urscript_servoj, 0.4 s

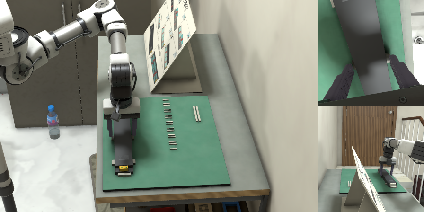R joints -15 102 84 125 77 88 1, 499 -293 43, 0 0 -100, -93 36 0, 64. Torso joints 592. Camera 55 -1405 1115, 36 69 -63, 90 -44 2
servoj([-0.2650, 1.7722, 1.4623, 2.1753, 1.3460, 1.5421, 0.0186])
rq_move(107)
set_torso([0.592])

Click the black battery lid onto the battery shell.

servoj([-0.2646, 1.8449, 1.3342, 2.1345, 1.2157, 1.6148, 0.0260])
rq_move(47)
